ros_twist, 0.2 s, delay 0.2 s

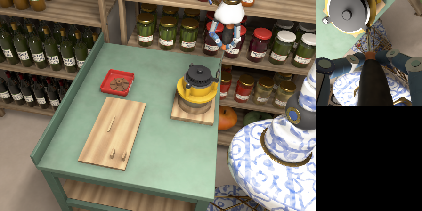R 298 -237 326, -6 -1 -100, -97 -23 6, 18, tips 0 -15 146, 17 9 145, -16 9 145. Base. Camera 386 595 879, 10 -67 -73, -98 -18 3

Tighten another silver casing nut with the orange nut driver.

twist: {linear: {x: -0.006, y: 0.004, z: 0.003}, angular: {x: -0.01, y: 0.00, z: 2.24}}
gripper: {position: 0.004}
thumb: {thumb_x: 0.000, thumb_y: 0.000, thumb_z: 0.000}
index: {index_x: 0.000, index_y: 0.000, index_z: 0.000}
middle: {middle_x: 0.000, middle_y: 0.000, middle_z: 0.000}
cmd_vel: {linear: {x: 0.000, y: 0.000}, angular: {z: 0.00}}
